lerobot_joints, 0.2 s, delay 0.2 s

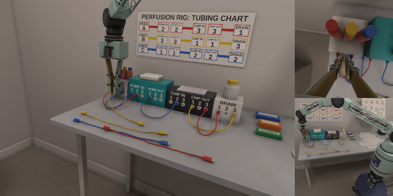R joints 30 66 54 0 60 59, 933 -520 60, 0 0 -100, -100 -1 0, 12. Torso joints 164. Base. Camera 358 259 343, 42 -85 -32, -89 -46 6
{"j1.pos": 30.0, "j2.pos": 66.2, "j3.pos": 53.6, "j4.pos": 0.2, "j5.pos": 60.3, "j6.pos": 59.4, "grip.pos": 7, "t1.pos": 163.7, "forward.pos": 0.0, "left.pos": 0.0, "turn_left.pos": 0.0}

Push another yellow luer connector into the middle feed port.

{"j1.pos": 30.1, "j2.pos": 66.3, "j3.pos": 53.3, "j4.pos": 0.0, "j5.pos": 60.5, "j6.pos": 59.5, "grip.pos": 0, "t1.pos": 163.8, "forward.pos": -0.1, "left.pos": 0.0, "turn_left.pos": 0.0}
